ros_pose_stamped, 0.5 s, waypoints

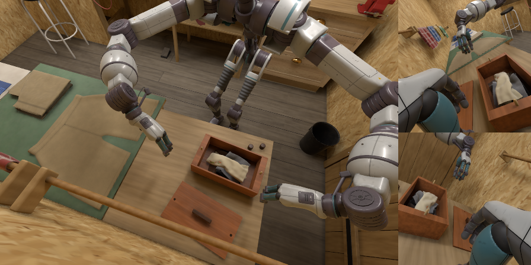R 784 42 959, 4 24 -97, 17 96 24, 52, tips 21 22 153, 30 94 155, 6 94 154. L 709 520 989, 6 -16 -99, -39 90 -17, 44, tips 21 -26 153, 30 -90 155, 6 -90 154. Camera 974 356 1690, -40 -27 -88, -59 81 2
right_pose: {position: {x: 0.7840, y: 0.0422, z: 0.9593}, orientation: {x: 0.087, y: 0.989, z: 0.122, w: 0.010}}
right_gripper: {position: 0.0518}
right_thumb: {thumb_x: 0.0210, thumb_y: 0.0219, thumb_z: 0.1531}
right_index: {index_x: 0.0296, index_y: 0.0940, index_z: 0.1547}
right_middle: {middle_x: 0.0057, middle_y: 0.0942, middle_z: 0.1545}
left_pose: {position: {x: 0.7087, y: 0.5201, z: 0.9886}, orientation: {x: -0.203, y: 0.975, z: -0.084, w: 0.012}}
left_gripper: {position: 0.0442}
left_thumb: {thumb_x: 0.0214, thumb_y: -0.0256, thumb_z: 0.1530}
left_index: {index_x: 0.0298, index_y: -0.0900, index_z: 0.1546}
left_middle: {middle_x: 0.0056, middle_y: -0.0904, middle_z: 0.1542}

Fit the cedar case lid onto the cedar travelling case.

right_pose: {position: {x: 0.7845, y: 0.0420, z: 0.9589}, orientation: {x: 0.087, y: 0.989, z: 0.121, w: 0.009}}
right_gripper: {position: 0.0516}
right_thumb: {thumb_x: 0.0210, thumb_y: 0.0217, thumb_z: 0.1531}
left_pose: {position: {x: 0.7205, y: 0.5102, z: 0.9882}, orientation: {x: -0.238, y: 0.968, z: -0.081, w: 0.011}}
left_gripper: {position: 0.0393}
left_thumb: {thumb_x: 0.0214, thumb_y: -0.0286, thumb_z: 0.1530}
left_index: {index_x: 0.0298, index_y: -0.0880, index_z: 0.1546}
left_middle: {middle_x: 0.0056, middle_y: -0.0894, middle_z: 0.1542}
